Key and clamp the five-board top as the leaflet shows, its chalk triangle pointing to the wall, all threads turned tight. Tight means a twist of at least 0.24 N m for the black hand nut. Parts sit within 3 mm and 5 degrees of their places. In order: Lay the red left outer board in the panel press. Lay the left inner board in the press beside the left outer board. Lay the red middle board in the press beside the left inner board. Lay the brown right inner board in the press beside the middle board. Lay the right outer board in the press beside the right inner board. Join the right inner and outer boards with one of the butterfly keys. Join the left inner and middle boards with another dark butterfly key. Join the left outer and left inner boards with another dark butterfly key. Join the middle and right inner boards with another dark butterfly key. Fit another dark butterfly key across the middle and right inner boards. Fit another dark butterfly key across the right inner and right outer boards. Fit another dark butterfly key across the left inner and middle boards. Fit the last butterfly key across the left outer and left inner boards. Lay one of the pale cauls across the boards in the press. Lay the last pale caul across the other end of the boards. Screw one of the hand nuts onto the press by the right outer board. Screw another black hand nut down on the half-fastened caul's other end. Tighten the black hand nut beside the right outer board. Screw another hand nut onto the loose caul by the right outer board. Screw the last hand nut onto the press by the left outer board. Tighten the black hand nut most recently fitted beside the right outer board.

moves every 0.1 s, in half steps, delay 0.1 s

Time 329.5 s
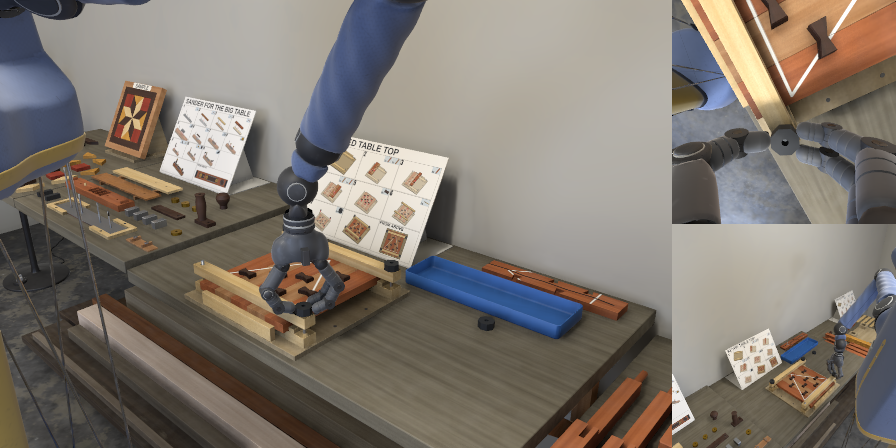C523 R480664529500600501595500530032t500472657i515525660m485527660e521500462

Rt500495501i500506500
hold
hold
R496496498
hold
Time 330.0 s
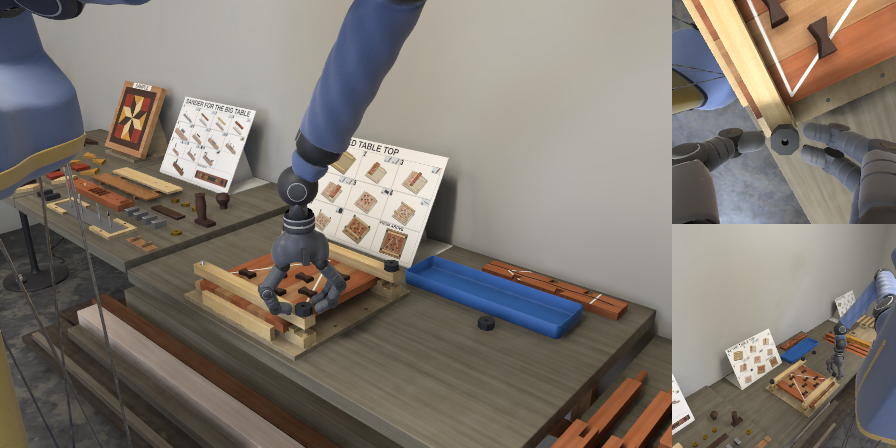C523 R480664529500600501595500530042t500467658i515531660m485531660e521500462

hold
R498498498500462500500
R496498498500424498500
R496498498500412498500
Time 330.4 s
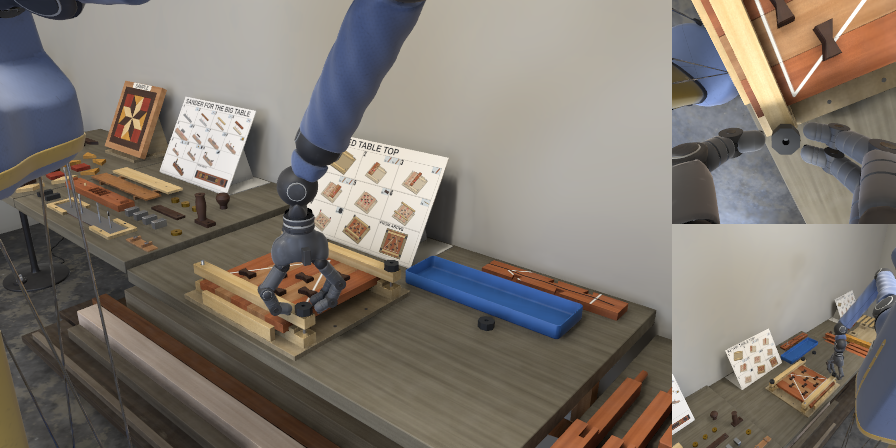C523 R480664529500600501587500549042t500467658i515531660m485532660e521500463

R498498496500410500500
R500496498500410500500
R498496498500410498500
R498498496498410498500
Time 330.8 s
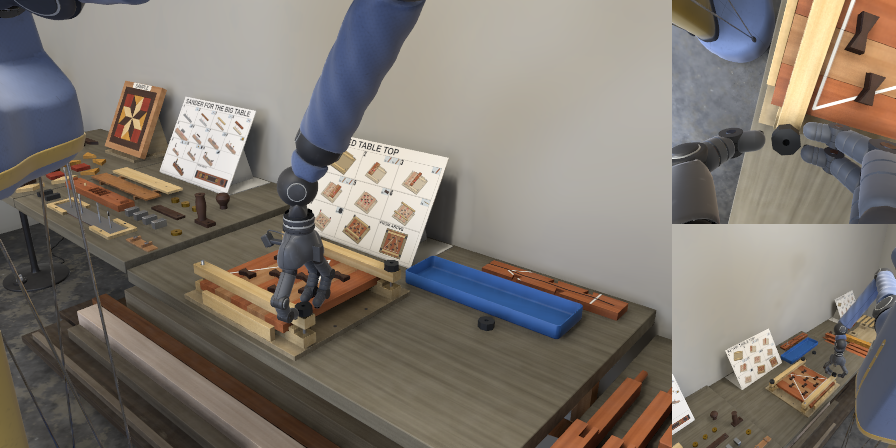C523 R480664529500600500535500594042t500467658i515531660m485532660e521500463

R498498498498410500500
R500498500500410500500
R500498498500410500500
R500496498500410500500
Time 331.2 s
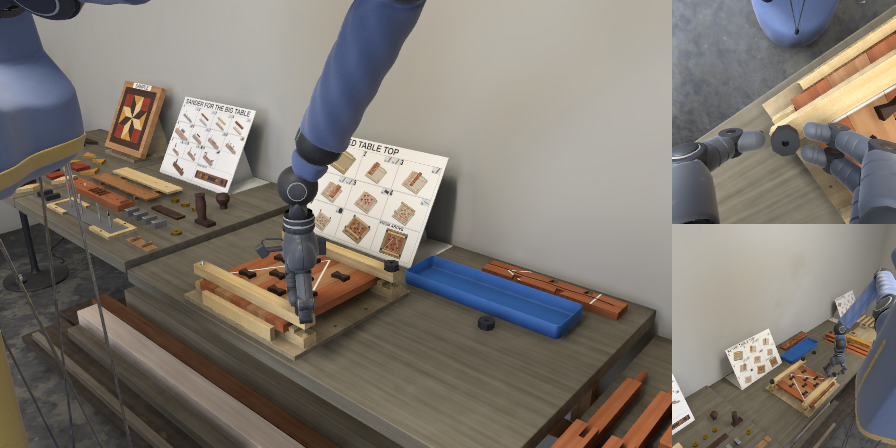C523 R480664529500600500466500594042t500467658i515531660m485532660e521500463

R500496500500412498500e498500492
R498498500500410498500
R498498500500408500500
R498498500500410500500
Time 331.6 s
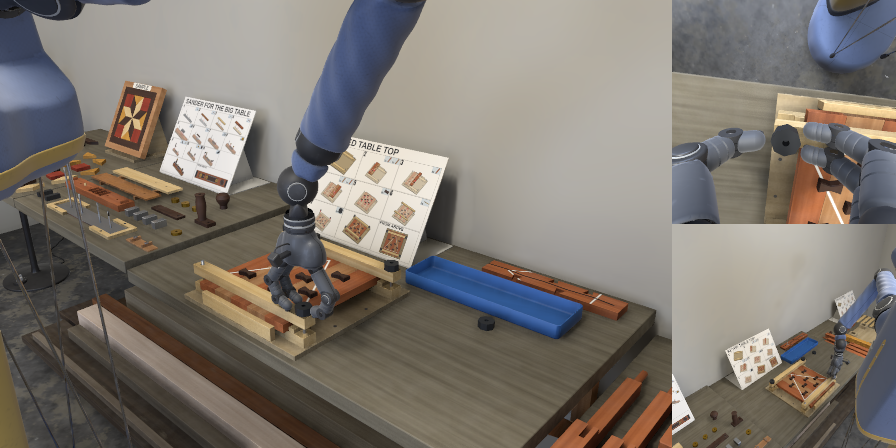C523 R480664529501600500413501550042t500467658i515531660m485532660e521500463

R500496500500412498500
R500496500500410498500
R498498502500410500500
R496498500500410500500
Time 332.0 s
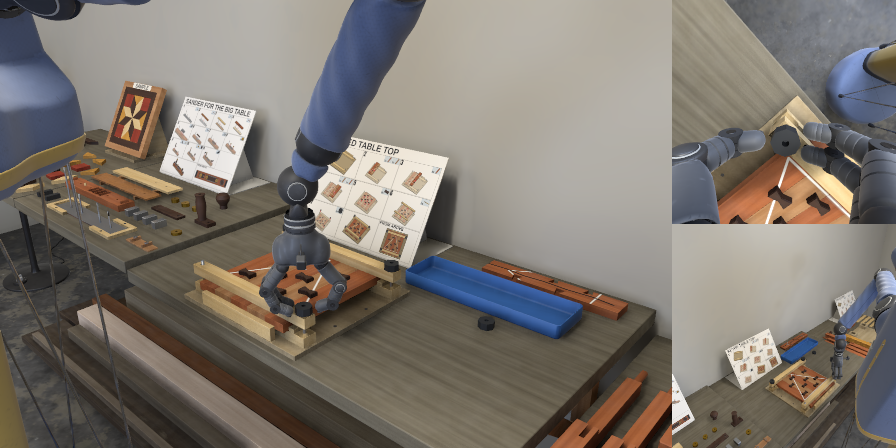C523 R481664529501600500402501482042t500467658i515531660m485532660e521500463

R498498500500412500500
R498496502500412498500
R498496502500410498500
R496498500500410500500
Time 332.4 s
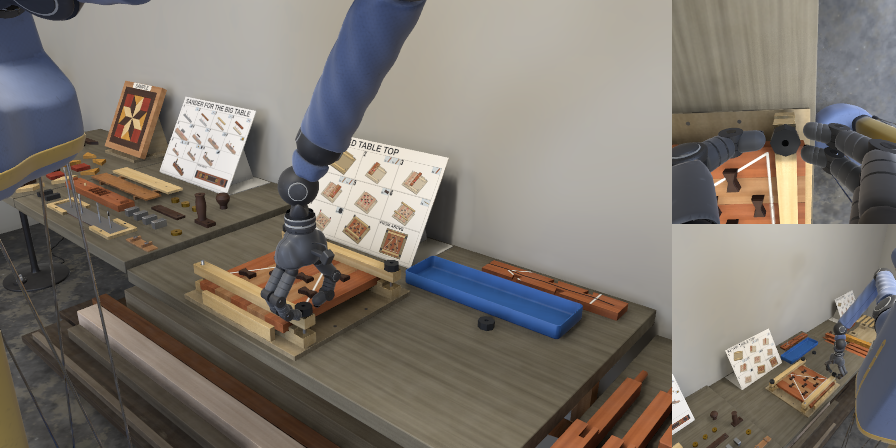C523 R481664529501600500436501423042t500467658i515531660m485532660e522500464

R496498500500410500500
R496498500500410500500
R496498500500410500500e498500492
R496496498500410498500
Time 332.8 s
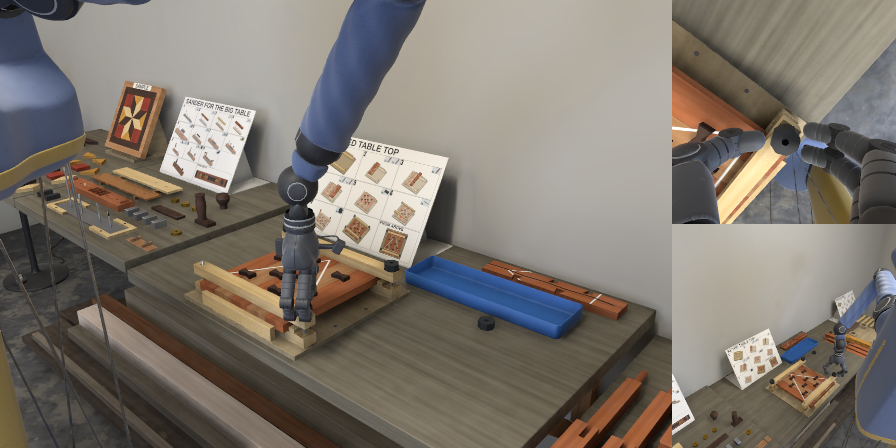C523 R480664530501600500501500400042t500467658i515531660m485532660e521500463

R496496500500412498500
R496498498500412500500
R496498500500410500500t500506500i500496500m500496500
R496498498500410500500t500512500i500488500m500488500
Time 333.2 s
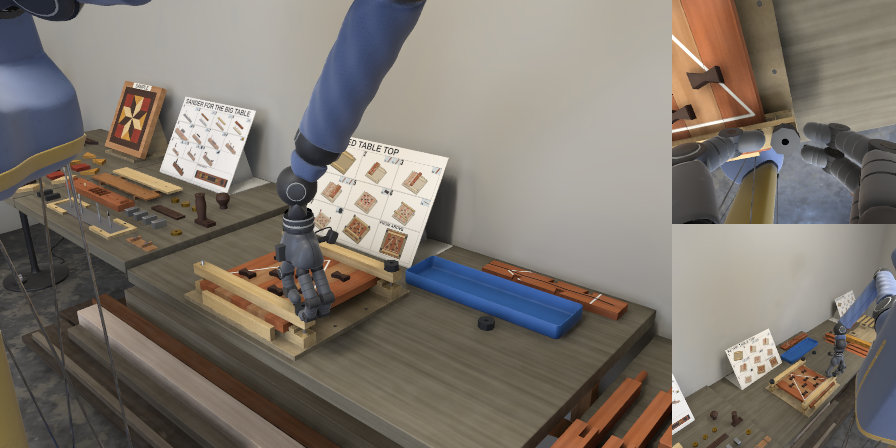C523 R480664530501600501572500431041t500468658i515531660m485531660e521500464

R496498498500418500500t500506499i500497499m500496499
R498496500500450500500t500501500i500498500m500498500
R498496498500482500500t500496500i500499500m500498500
Rt500504497i500492498m500492497
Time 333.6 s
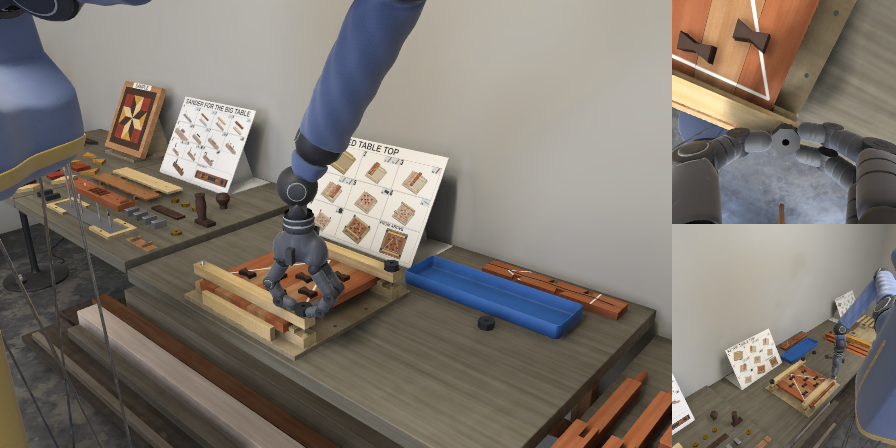C523 R480664530500600501593500464030t500473658i515526660m485526660e522500464

Rt500512494i500487495m500487495
Rt500518491i500484493m500484493
R496496500500508500500t500515493i500487494m500486494
R496496502500540500500t500511495i500489495m500489495
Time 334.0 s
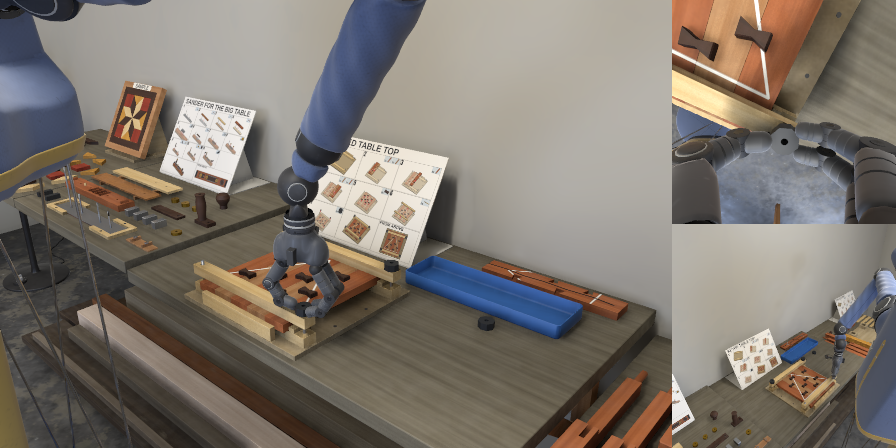C523 R480664529500600501593500464024t500475657i515522659m485522659e522500464

R498498502500574500500t500510495i500490495
R498498500502588500500t500512494i500488494m500487494
R498498500502590500500t500514493i500486494m500486493
R500498500500590500500t500515492i500486493m500485492
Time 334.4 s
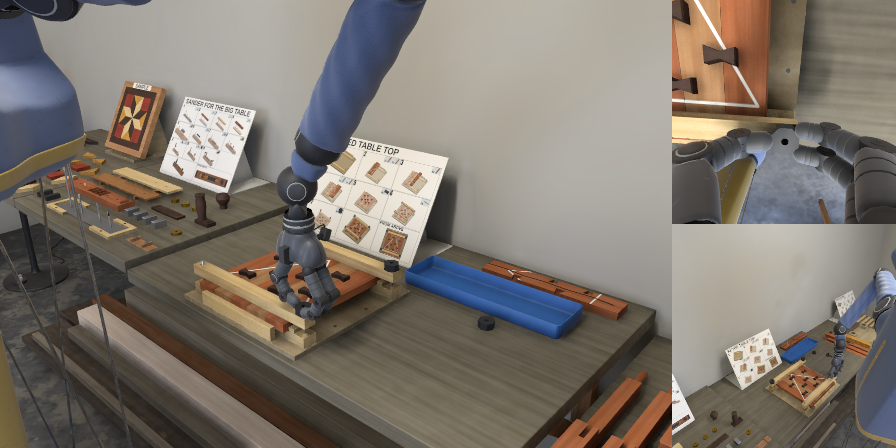C523 R480664530501600501560500420024t500476657i515522660m485522660e522500464

R500498500500592500500
R500498500502592500500e498500490
R500498500502590500500
R500498498502590500500
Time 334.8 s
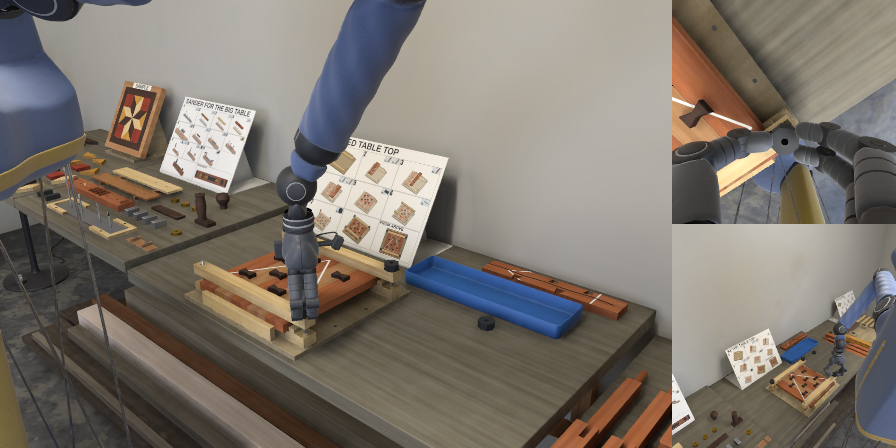C523 R480664530501600500494500400024t500476657i515522660m485522660e521501464

R500498498502590500500
R500498498502590500500
R500498496502592500500
R500498496502590500500
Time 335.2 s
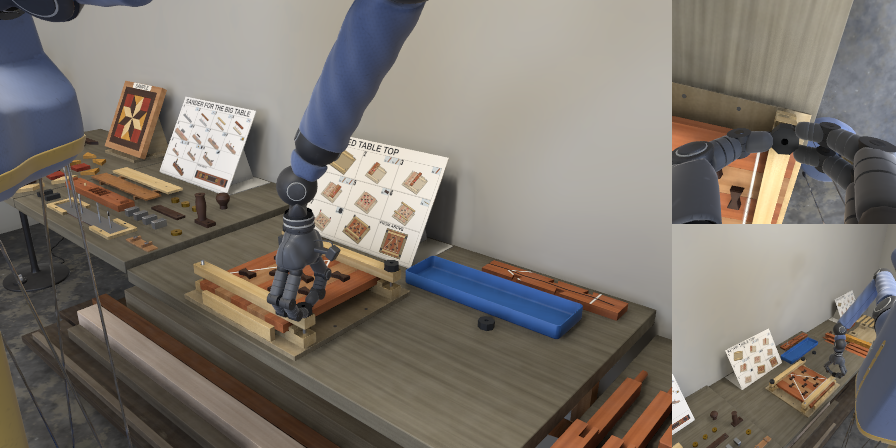C523 R480664529501600500431501427024t500476657i515522660m485522660e521501464

R500498496500592500500
R500498496500590500500
R500498494502590498500
R498498494502590498500
